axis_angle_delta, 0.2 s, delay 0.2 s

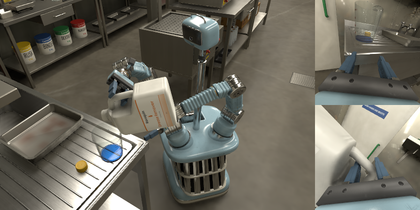R 401 -496 1208, 98 -18 1, -13 -68 72, 43. L 292 -416 898, 40 -91 -10, -92 -40 0, 64. Camera 1083 -486 1704, -77 15 -63, 22 97 -4

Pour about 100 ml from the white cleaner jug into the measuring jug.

right position: -0.1 -0.8 0.2; rotation: 0.97 -0.22 -0.06 6.2; gripper: 0.0
left position: 0.0 0.0 0.0
